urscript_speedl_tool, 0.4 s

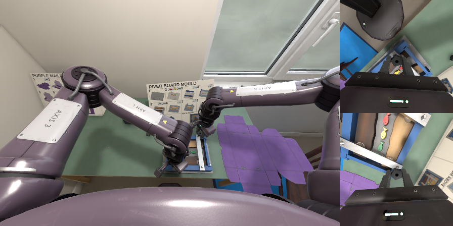R 173 589 304, 0 100 0, -49 0 87, 31. L 19 586 139, 0 100 0, -65 -1 76, 31. Base. Head 0 52. Camera 694, 0 79 61, 100 0 0

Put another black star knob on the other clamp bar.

speedl(in_tool([0.003, 0.002, 0.015, 0.00, 0.01, -0.08]), a=5) # right
rq_move(214) # right
speedl(in_tool([-0.008, -0.013, 0.017, 0.00, 0.00, -0.03]), a=5) # left
rq_move(212) # left
set_base([0.000, 0.000, 0.000])
set_head([0.00, 0.00])
